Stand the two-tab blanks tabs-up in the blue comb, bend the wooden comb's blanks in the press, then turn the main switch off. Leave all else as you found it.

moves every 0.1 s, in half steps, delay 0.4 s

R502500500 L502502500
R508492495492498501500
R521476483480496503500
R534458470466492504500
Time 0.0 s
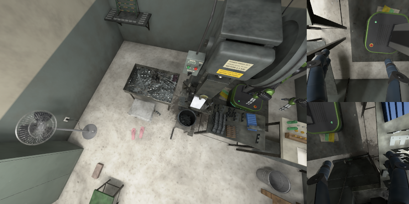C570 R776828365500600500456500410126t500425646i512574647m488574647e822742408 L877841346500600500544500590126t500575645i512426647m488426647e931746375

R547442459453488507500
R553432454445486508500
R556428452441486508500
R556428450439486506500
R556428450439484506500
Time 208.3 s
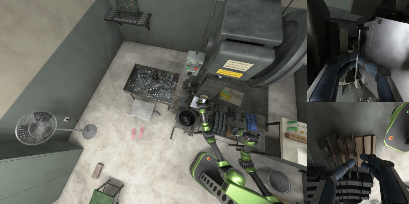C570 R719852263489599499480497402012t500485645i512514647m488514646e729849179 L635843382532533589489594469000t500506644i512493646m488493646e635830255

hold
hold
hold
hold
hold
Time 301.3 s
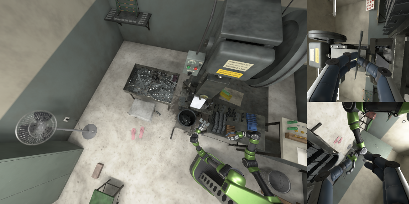C570 R687829251408532477489423437030t500476645i512523647m488523647e737846182 L627838291556469577507594533000t500506644i512494646m488493646e636891188

L501494656457482509500
L506496665461490511500
L510498667465494512500
L514500667467498512500
L518500664469500512500
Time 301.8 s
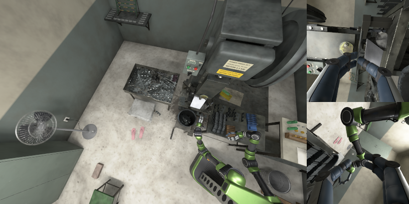C570 R687829251408532476489423437030t500476645i512523647m488523647e737846182 L624837315537497593500600503000t500506644i512494646m488493646e631884206

L523504652473500510500i500524486
L528510638477498508500
L533514623484498505500
L536514609488498503500
L533512593
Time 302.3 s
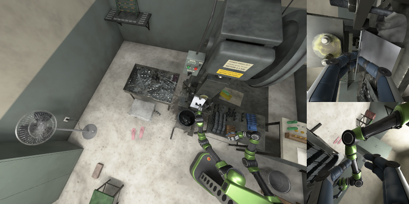C570 R687829251408532476489423437030t500476645i512523647m488523647e737846182 L626838349534521592493598480000t500506644i512494646m488493646e629863234

L529510576
L520506552
L512502527
hold
hold
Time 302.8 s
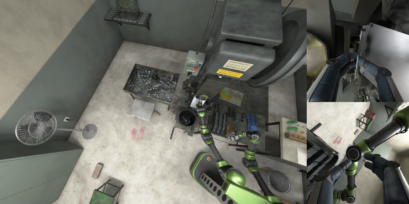C570 R687829251408532476489423437030t500476645i512523647m488523647e737846182 L632841373532532589490595470000t500506644i512494646m488493646e633841250

hold
L500498498
Lt500475486i500525485
hold
hold
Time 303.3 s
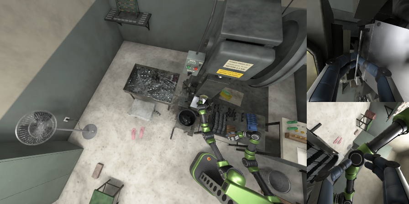C570 R687829251408532476489423437030t500476645i512523647m488523647e737846182 L634842379532532589490595470000t500506644i512494646m488493646e634834254

hold
R502496496 L500496496
R502496494
hold
hold
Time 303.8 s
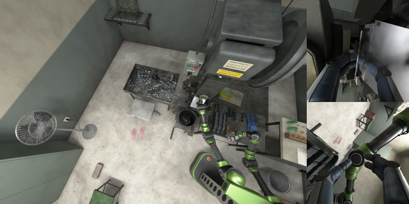C570 R687829251408532476489423437030t500476645i512523647m488523647e737846182 L634842379532532589490595470000t500506645i512494646m488493646e634834254

hold
hold
hold
hold
hold
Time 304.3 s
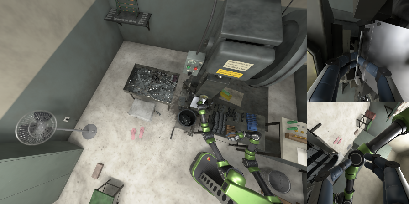C570 R687828250408532476489423437030t500476645i512523647m488523647e737847182 L634842379532532589490595470000t500506645i512494646m488493646e634834254

hold
hold
L500498500498500498500
L500498502498498496500
L502500506
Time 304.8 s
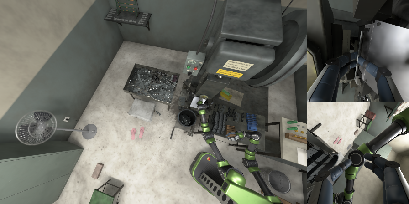C570 R687828250408532476489423437030t500476645i512523647m488523647e738847182 L634842379532532589490595470000t500506645i512494646m488493646e634834254

L505502510
L507502513
L507502513
L505500510
L504498506
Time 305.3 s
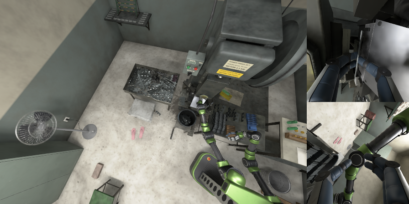C570 R687828250408532476489423437030t500476645i512523647m488523647e738847182 L634842380532532589492595469000t500506645i512494646m488493646e634833254

L504496504t500476486i500526484
hold
hold
hold
hold
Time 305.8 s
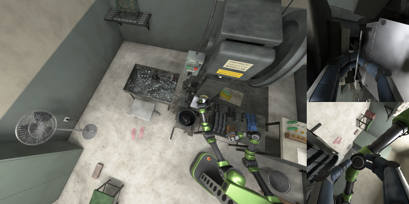C570 R687828250408532476489423437030t500476645i512523647m488523647e738847182 L635843382532532589492595469000t500506645i512494646m488493646e635829255

hold
hold
hold
hold
L500498496
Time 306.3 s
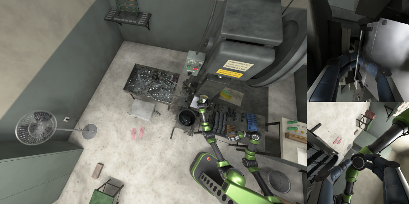C570 R687828250408532476489423437030t500476645i512523647m488523647e737847182 L635843383532532589492595469000t500506645i512494646m488493646e635829256

hold
hold
hold
L500496496
hold
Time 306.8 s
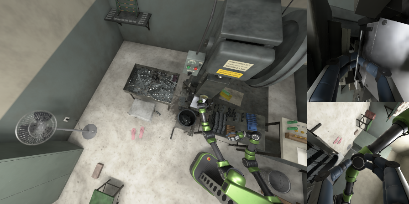C570 R687828250408532476489423437030t500476645i512523647m488523647e737847182 L635843382532532589492595469000t500506645i512494646m488493646e635829256

hold
hold
Lt500481490i500522488m500516492
Lt500492497i500509496m500506497
Lt500501500i500499500m500499500
